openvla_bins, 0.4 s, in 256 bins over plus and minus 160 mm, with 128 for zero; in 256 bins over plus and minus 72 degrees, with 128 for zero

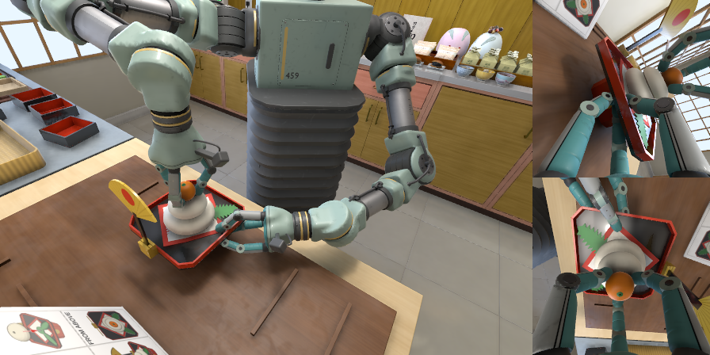R -157 31 516, -6 78 63, -84 30 -45, 32, tips 0 -23 145, 14 16 144, -27 9 145. L -93 114 550, -100 8 2, -7 -77 -63, 1, tips 0 11 143, 8 -4 149, 0 -5 144. Base. Camera 515, 5 -77 -63

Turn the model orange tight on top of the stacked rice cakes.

128 128 128 129 117 119 33 128 128 128 128 128 128 128 128 128 128 128 128 128 128 128 71 128 128 128 128 128 128 128 128 128 128 128 128
